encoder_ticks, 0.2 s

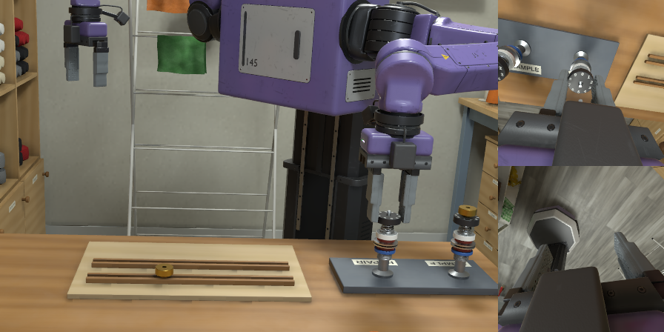R joints 170 -16 -24 131 41 -57 -25, 362 -340 219, 0 0 -100, 0 -100 0, 94. L joints 101 101 74 122 -62 -105 101, 365 442 113, 0 0 -100, 73 -68 0, 37. Torso joints 760. Base. Camera 1221 926 420, -72 -65 -25, -68 73 5
3978,1862,1769,3540,2514,1400,1764,94,3200,3202,2889,3440,1348,852,3202,37,760,0,0,2048

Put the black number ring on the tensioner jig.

3978,1862,1769,3540,2514,1400,1764,94,3200,3204,2889,3440,1348,852,3200,48,760,0,0,2048
